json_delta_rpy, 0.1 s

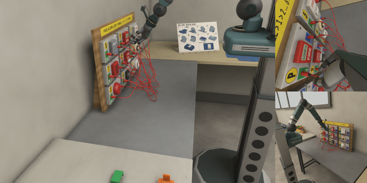R 660 62 1141, 70 55 -46, 3 -66 -75, 11, tips 15 28 125, 15 65 125, 7 43 74. Base. Camera 155 1236 1442, 34 -83 -45, -93 -36 -4

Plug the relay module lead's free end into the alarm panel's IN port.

{"arm": {"position": {"x": -19.9, "y": -3.9, "z": 2.6}, "thumb": {"thumb_x": -0.1, "thumb_y": -1.0, "thumb_z": 0.0}, "index": {"index_x": 0.0, "index_y": 1.1, "index_z": 0.0}}}
